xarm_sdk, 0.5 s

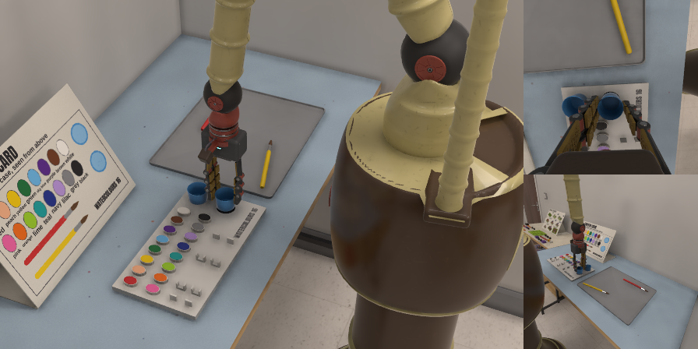R 454 -54 61, 0 0 -100, -98 20 0, 47. Base. Camera 63 1256 1284, 17 -74 -65, -97 -23 1
arm.set_servo_cartesian([454.4, -54.1, 61.3, -179.9, 0.0, -101.4])
arm.set_gripper_position(305)
base.move(0.0, 0.0, 0.0)

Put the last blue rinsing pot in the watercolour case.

arm.set_servo_cartesian([454.6, -54.5, 49.9, -179.8, -0.1, -101.4])
arm.set_gripper_position(285)
base.move(0.0, -0.2, 0.0)
